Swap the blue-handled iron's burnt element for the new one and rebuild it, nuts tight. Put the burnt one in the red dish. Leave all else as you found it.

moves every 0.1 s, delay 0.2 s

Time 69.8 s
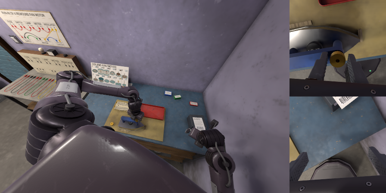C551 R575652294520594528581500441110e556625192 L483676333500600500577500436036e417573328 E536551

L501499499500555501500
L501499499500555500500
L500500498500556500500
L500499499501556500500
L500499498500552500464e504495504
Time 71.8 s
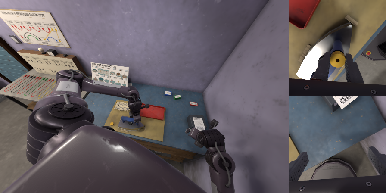C551 R575652294520594528581500441110e556625192 L483676333500600500549500413025e417573328 E536551

L500499498500444500500
L501499498500444500500
L501499498500444499500
L501499498500445499500
L501499498500444500500
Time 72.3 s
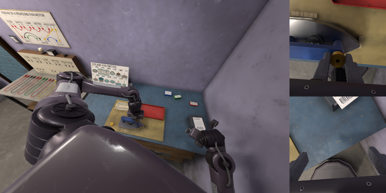C551 R575652294520594528581500441110e556625192 L483676333500600500600500501025e416574327 E536551

L501499498500444500500
L501499498500444499500
L501499498500444499500e499501499
L501499498500444500500
L501499498500444500500
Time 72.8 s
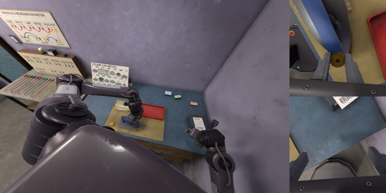C551 R576652294520594528581500441110e556625192 L483676333500600500547500588025e416576326 E536551

L501499498500444499500
L501499498500444499500
L501499499500445500500
L501499499500445500500
L501499499500444500500e500502499
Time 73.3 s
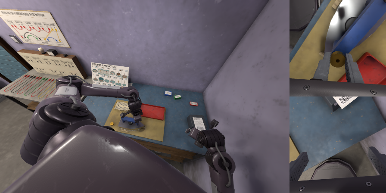C551 R576652294520594528581500441110e556625192 L483676333500600500446500584025e415579324 E536551

L501499499500444500500
L501499499501448500500
L500498499501468500500
L500496499500489499500
hold
